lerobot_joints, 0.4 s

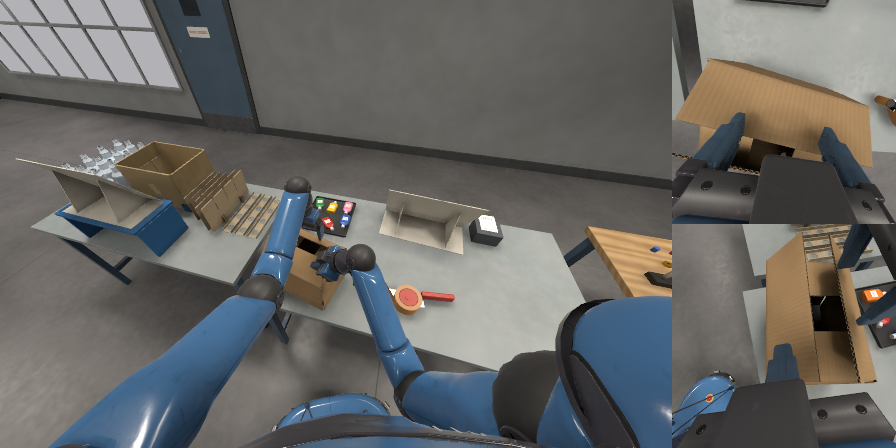R joints -16 4 121 21 -87 -41, 514 -10 279, 46 51 -73, 84 -51 17, 0. L joints -19 48 61 1 -103 -11, 671 3 273, 9 -5 -99, -52 -86 0, 94. Torso joints 745. Base. Head -9 47. Camera 109 -12 911, 67 -11 -73, -16 -99 0
{"right_j1.pos": -15.6, "right_j2.pos": 4.2, "right_j3.pos": 121.0, "right_j4.pos": 21.4, "right_j5.pos": -87.2, "right_j6.pos": -40.8, "right_grip.pos": 0, "left_j1.pos": -19.4, "left_j2.pos": 47.5, "left_j3.pos": 60.7, "left_j4.pos": 1.2, "left_j5.pos": -102.6, "left_j6.pos": -11.4, "left_grip.pos": 100, "t1.pos": 745.2, "forward.pos": 0.0, "left.pos": 0.0, "turn_left.pos": 0.0, "pan.pos": -9.1, "tilt.pos": 47.1}

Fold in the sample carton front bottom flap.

{"right_j1.pos": -12.3, "right_j2.pos": 2.7, "right_j3.pos": 126.2, "right_j4.pos": 23.4, "right_j5.pos": -91.6, "right_j6.pos": -41.8, "right_grip.pos": 0, "left_j1.pos": -17.8, "left_j2.pos": 49.4, "left_j3.pos": 60.8, "left_j4.pos": 1.4, "left_j5.pos": -104.7, "left_j6.pos": -12.8, "left_grip.pos": 100, "t1.pos": 745.2, "forward.pos": 0.0, "left.pos": 0.0, "turn_left.pos": 0.0, "pan.pos": -9.1, "tilt.pos": 47.1}
